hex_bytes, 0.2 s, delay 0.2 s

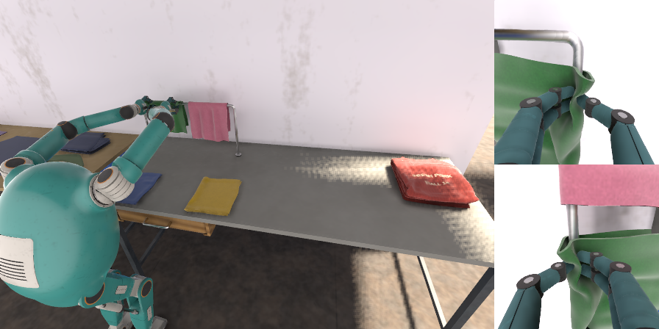R -467 542 1510, 25 13 96, -3 99 -13, 3, tips 0 -11 143, 12 9 145, -12 10 146. L -630 539 1552, 23 14 96, 3 -99 14, 2, tips 0 8 143, 12 -11 146, -12 -11 146. Base. Camera 1683, -3 55 83, 100 6 0

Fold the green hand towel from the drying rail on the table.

8038017F3800800800FFF8008008008008008008008008008008027EB800800800FFF800800800800800800800800800800800800
